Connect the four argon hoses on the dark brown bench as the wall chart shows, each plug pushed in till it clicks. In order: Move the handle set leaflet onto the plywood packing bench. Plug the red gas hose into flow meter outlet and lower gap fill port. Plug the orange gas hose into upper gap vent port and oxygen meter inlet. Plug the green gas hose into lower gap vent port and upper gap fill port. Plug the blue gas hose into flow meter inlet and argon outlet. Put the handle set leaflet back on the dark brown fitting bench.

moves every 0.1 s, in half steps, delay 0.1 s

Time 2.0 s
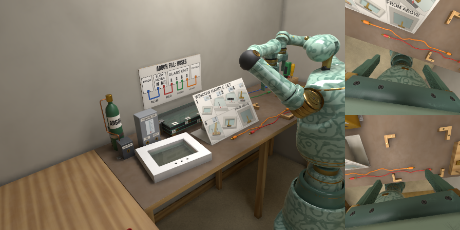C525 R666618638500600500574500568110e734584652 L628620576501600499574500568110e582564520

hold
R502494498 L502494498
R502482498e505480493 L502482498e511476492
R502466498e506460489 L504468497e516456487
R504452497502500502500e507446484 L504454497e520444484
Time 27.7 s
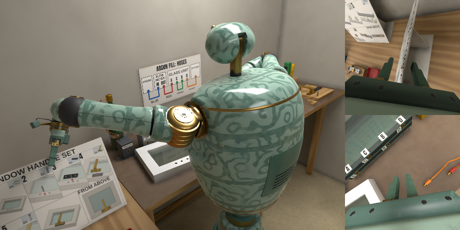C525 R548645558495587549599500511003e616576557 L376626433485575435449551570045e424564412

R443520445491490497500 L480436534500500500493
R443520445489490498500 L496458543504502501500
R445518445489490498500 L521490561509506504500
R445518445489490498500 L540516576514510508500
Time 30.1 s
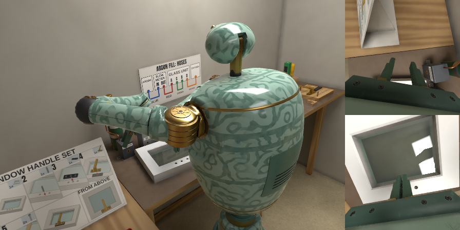C525 R491665503492598515589500545003e549596541 L432642487452587486472500596038e426573434

R502530498
R503550493
R506552487
R511540482
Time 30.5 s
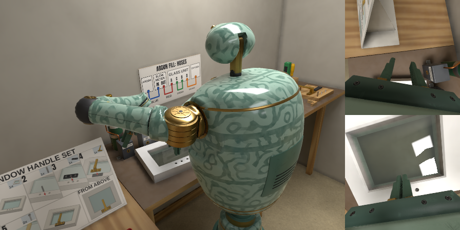C525 R492671502492599515589500545003e549600540 L432642487453587486472500596038e426573433

R514522475e501524492
R517508471e497514492
R520502462e490498492
R523502457e484490491
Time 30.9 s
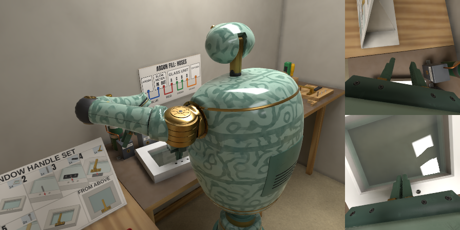C525 R493676499492598516589500545003e548604539 L432642487453587486472500596038e426573434

R522500455e486492490
R523500457
R521502458
R520500462498498498500
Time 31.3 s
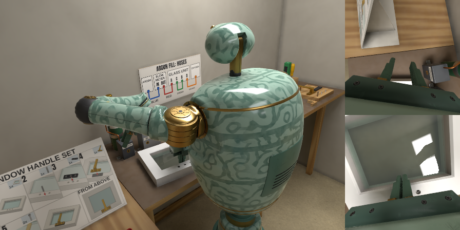C525 R497677492492598516589500545003e546602537 L432642487453587486472500596038e426573434

R515500471
hold
hold
hold
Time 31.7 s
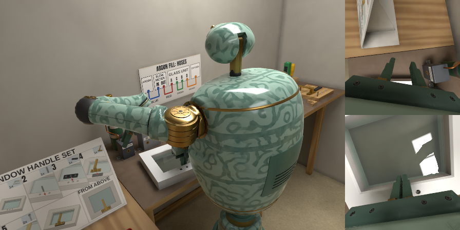C525 R499676488491598516589500545003e544602535 L432642487453587486472500596038e426573434

hold
R504464497 L500502502
R505430505500502500535 L501508504
R514428532504512499500 L501510504
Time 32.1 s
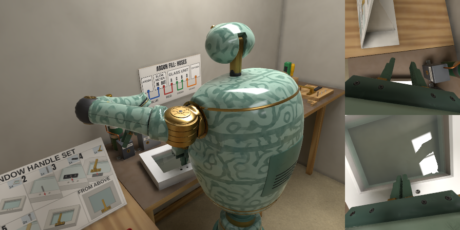C525 R499674488492598516589500546003e544601536 L432643487453587486472500596038e426573434

R527452562508522499500e533464539 L501510504
R538470587510530498500e549474546 L501510506
R544480598512536498500e558474549 L501510506
R547484603514538498500e559474544 L501508506
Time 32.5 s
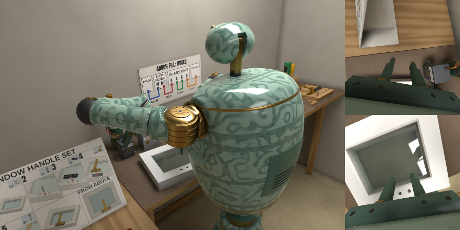C525 R504663499494598521594498533038e550593543 L432645488453587486472500596038e426574435

R549484603514538498500e562476540 L499508504
R549484603514536498500 L499510504
R549486603514536499500 L501510504500500502500
R549486601514538499500 L501510506
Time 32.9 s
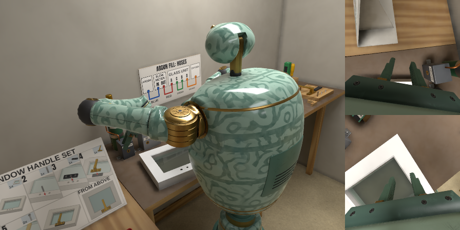C525 R514660520502595530600496506038e563588552 L432647489453587486472500596038e426576436

R549484601514538498500 L499510506
R549484601514538498500 L499510506
R549486601514538498500 L501510504
R549484601514538498500e553488513 L501508504
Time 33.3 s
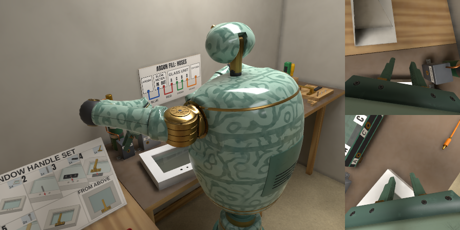C525 R524657541512592537598496479038e576583557 L431649491452587486472500596038e427577438

R549484601514536498500 L499508504
R548484599514536499500 L499510504
R545484591514534499500 L501510504
R529490558510522498500 L500506502500502500500
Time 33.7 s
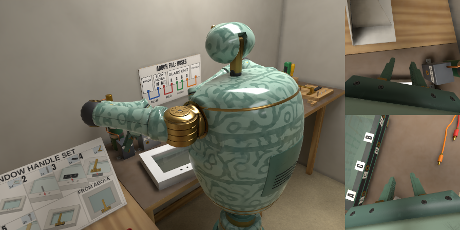C525 R534654562523589540588498453038e587580559 L431651492452586486472500596038e427578439

R512496520504508499500
hold
R500498498
hold
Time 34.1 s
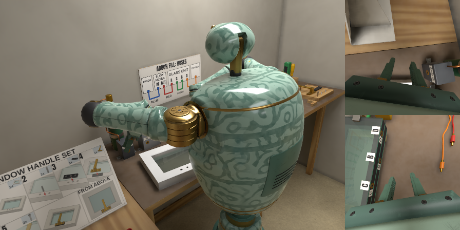C525 R538652570527587541583500444038e590579559 L431652492452586486472500596038e427579439

hold
B500499500
B499497500
B498493500
B496489500
